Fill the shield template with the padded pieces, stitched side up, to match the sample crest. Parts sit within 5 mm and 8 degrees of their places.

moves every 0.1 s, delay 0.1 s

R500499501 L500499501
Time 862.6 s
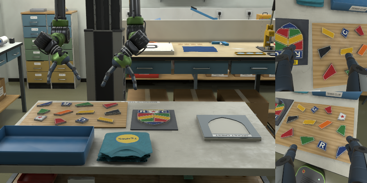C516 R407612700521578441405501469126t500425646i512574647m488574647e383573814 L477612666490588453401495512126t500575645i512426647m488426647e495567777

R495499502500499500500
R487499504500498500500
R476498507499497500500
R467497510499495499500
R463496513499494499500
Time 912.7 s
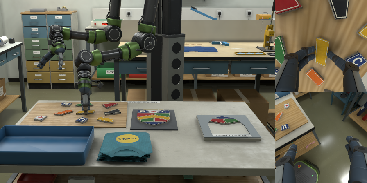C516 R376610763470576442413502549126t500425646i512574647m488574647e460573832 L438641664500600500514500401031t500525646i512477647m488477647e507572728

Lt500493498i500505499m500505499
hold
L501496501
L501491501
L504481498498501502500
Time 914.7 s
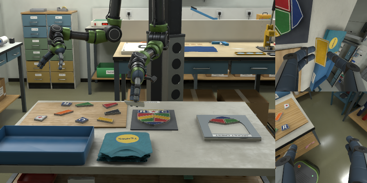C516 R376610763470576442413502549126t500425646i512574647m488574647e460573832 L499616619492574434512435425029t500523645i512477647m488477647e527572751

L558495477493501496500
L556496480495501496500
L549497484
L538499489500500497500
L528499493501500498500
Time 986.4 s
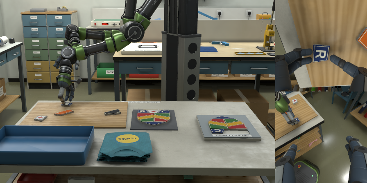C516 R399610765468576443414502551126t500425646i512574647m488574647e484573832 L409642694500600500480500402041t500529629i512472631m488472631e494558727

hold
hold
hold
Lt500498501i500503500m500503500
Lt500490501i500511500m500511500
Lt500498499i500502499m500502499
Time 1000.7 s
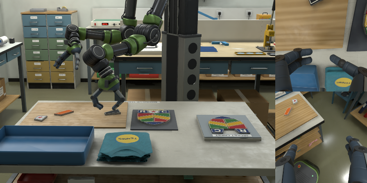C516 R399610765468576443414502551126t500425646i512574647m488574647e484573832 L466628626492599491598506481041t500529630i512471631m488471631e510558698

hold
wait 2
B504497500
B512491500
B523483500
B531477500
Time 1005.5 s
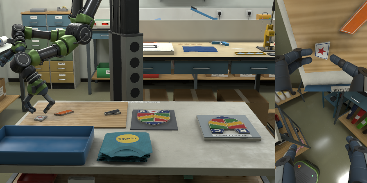C516 R316610777468576443414502551126t500425646i512574647m488574647e401573844 L389637644500600500598500481041t500529630i512471631m488471631e427558710

L503516501
L502514501
L501509501
L501506501
hold
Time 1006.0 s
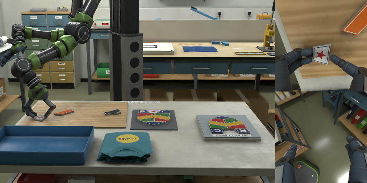C516 R316610777468576443414502551126t500425646i512574647m488574647e401573844 L390643644501600500598499480041t500529630i512471631m488471631e426556708

hold
hold
Lt500495500i500505500m500504500
Lt500492500i500508500m500508500
Lt500497499i500502499m500502499
Lt500497498i500502499m500502499
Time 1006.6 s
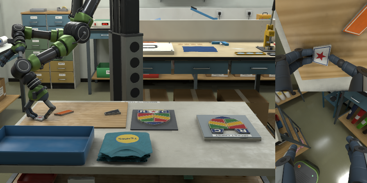C516 R316610777468576443414502551126t500425646i512574647m488574647e401573844 L390644644501600500598499480035t500526630i512474631m488474631e426556708

hold
Lt500495498i500504499m500504499
L501498501t500496499
L501494501
L502487500499500500500i500503499
L503475493497503500500t500496499m500503499
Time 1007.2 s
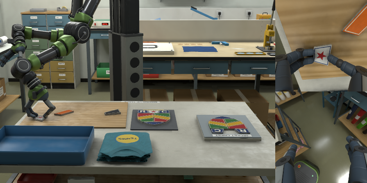C516 R316610777468576443414502551126t500425646i512574647m488574647e401573844 L390643644501600500598499480030t500523629i512476630m488476630e426556708

L507466484495506500500
L516461469491509501500
L526463457488511501500t500496498i500503499
L535469447486513501500
L540475442486514500500
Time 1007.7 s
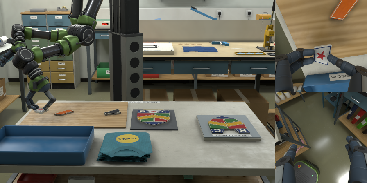C516 R316610777468576443414502551126t500425646i512574647m488574647e401573844 L394630635499600491596498472030t500523629i512476630m488476630e431560711

L544481440486514499500
L546485440486514497500
L547489440486515496500
L548491441486515494500
L550493442486515493500
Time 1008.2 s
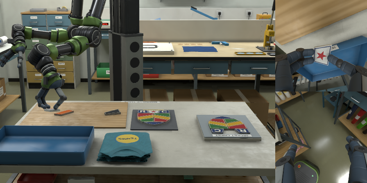C516 R316610777468576443414502551126t500425646i512574647m488574647e401573844 L413622609497596472588489453030t500523629i512476630m488476630e440561708

L552495444487515492500
L555495446487515490500
L557496448488516489500
L560496452488516488500
L562496455489516488500
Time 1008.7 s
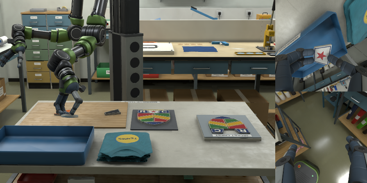C516 R316610777468576443414502551126t500425646i512574647m488574647e401573844 L435620584501589455572468439030t500523629i512476630m488476630e447559701

L564496462490516488500
L565495467491517488500
L564495475493517488500
L560495482495516489500
L554496490497515490500
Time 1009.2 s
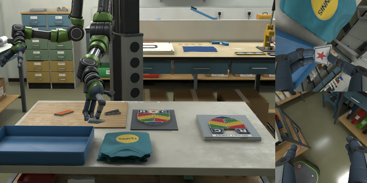C516 R316610777468576443414502551126t500425646i512574647m488574647e401573844 L463618566504582443548448429030t500523629i512476630m488476630e458554693

L549496495498514491500
L546497501500513492500
L542498505500512494500
L533497506501509495500
L523498506501506497500
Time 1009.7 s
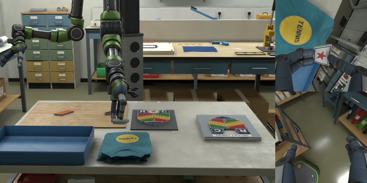C516 R316610777468576443414502551126t500425646i512574647m488574647e401573844 L484617563503580440525442423030t500523629i512476630m488476630e469553691

L515499506502504498500
Re500500500 L512499507502503498500e506501502
L512498507502503498500
L512499507502503498500
L517497508503504498500
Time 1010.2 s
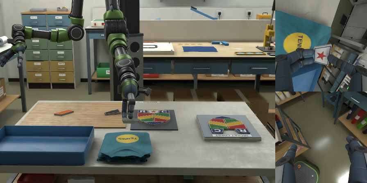C516 R316610777468576443414502551126t500425646i512574647m488574647e401573844 L492618565501582442517443420030t500523629i512476630m488476630e473553692

L524499514505506497500
L531500521507508495500
L537501527510508495500
L538501534513508495500
L539501542516507495500
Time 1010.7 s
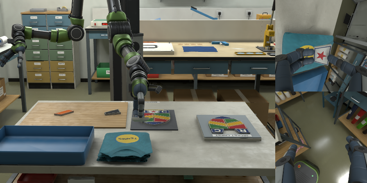C516 R316610777468576443414502551126t500425646i512574647m488574647e401573844 L502618571501586449506449414030t500523629i512476630m488476630e478554695

L538502548519505494500
L534501550520503495500
L527501547519501496500t500495497i500502500m500502500
L520501540516500497500
L513501529512500497500
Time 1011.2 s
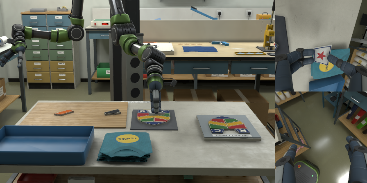C516 R316610777468576443414502551126t500425646i512574647m488574647e400573844 L518619591505596473497473404030t500523629i512476631m488476630e482558702

L508500517
L503499507503500499500
L501499502
Li500504499m500504499
hold
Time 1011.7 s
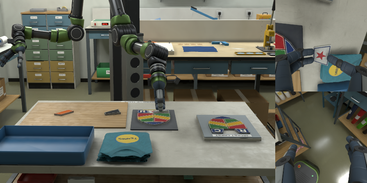C516 R316610777468576443414502551126t500425646i512574647m488574647e400573844 L521620599507598484496484401030t500522628i512475631m488475631e482559704

B499501500
B493505500
B484512500
B474519500
B465526499
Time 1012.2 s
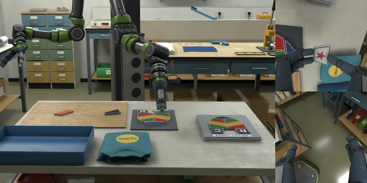C516 R318611776469576443414503551126t500425646i512574647m488574647e404573843 L523619598508598484496484401030t500522628i512475632m488475631e486559703

B457531499
Lt500497499i500504498m500504498 B452535499
B448538500
B446540500
B445540499
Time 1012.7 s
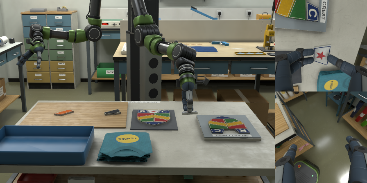C516 R347610773468576443414502551126t500425646i512574647m488574647e432573839 L552620594507598484496484401030t500523628i512476631m488476631e513559699

B447539499
B450537499
B455533500
B461529500
B469523500
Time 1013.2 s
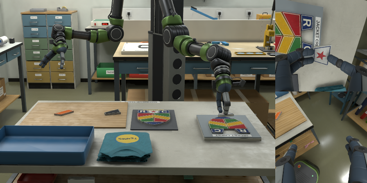C516 R380610768468576443414502551126t500425646i512574647m488574647e464573834 L585620589507598484496484401030t500523628i512476631m488476631e546559694

B478516500
B487509500
hold
hold
hold
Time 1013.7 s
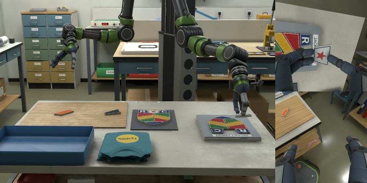C516 R393610766468576443414502551126t500425646i512574647m488574647e477573832 L598620587507598484496484401030t500523628i512476631m488476631e558559692

hold
hold
hold
hold
hold
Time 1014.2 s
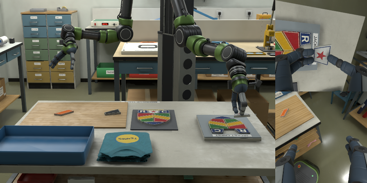C516 R392610766468576443414502551126t500425646i512574647m488574647e477573833 L597620587507598484496484401030t500523628i512476631m488476631e558559692

hold
L495498510
L491500518501500501500
L486507528506500503500
L483516532511500505500
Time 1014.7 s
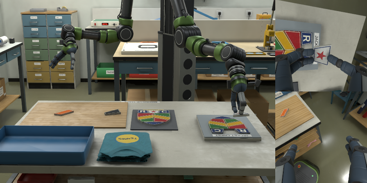C516 R392610766468576443414502551126t500425646i512574647m488574647e477573832 L595620589507598484496484401030t500523628i512476631m488476631e557560694

L486530527513500506500
L491541516511500505500
L497542507507500503500
L500534503504500501500
L500520502
